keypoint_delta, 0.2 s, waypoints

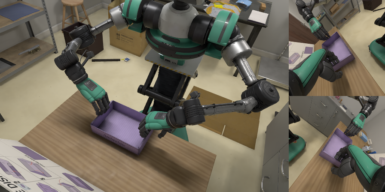R -138 621 548, 1 100 -1, 88 -1 -47, 31, tips 15 23 125, 21 70 125, 4 70 124, -12 71 121, -27 72 109. L 84 620 432, -2 100 -1, 89 1 -45, 31, tips 15 -23 124, 21 -69 125, 4 -70 125, -13 -71 122, -27 -73 109. Base. Camera 688, 5 71 71, 100 -8 0

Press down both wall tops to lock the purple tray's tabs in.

R499506499495499505503500501t500500499i501501500m500502502r500500500l500500500 L500507499506499499498500503t500500499i501500500m500500500l500501500 B500500500
